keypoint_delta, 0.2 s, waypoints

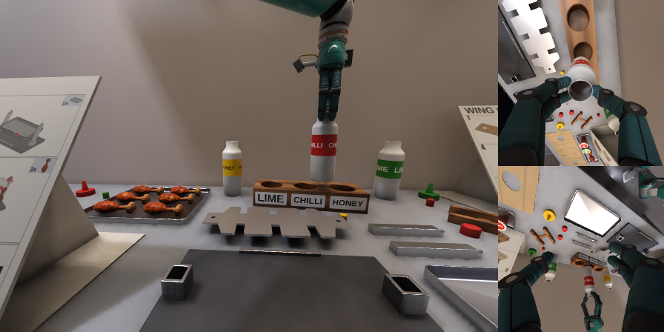R 420 -61 74, -23 89 39, -87 -1 -50, 82, tips 0 -50 145, 12 49 147, -12 49 147. L 187 -46 417, 0 100 0, 37 0 93, 27, tips 0 23 145, 12 -22 147, -12 -20 146. Base. Head 37 11. Camera 189, 0 19 98, 100 0 0

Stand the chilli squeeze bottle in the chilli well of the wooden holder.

R500500500503500503496500498t500500500 L501500504495501488506501515t500490497i500509497m500505498 B500500500
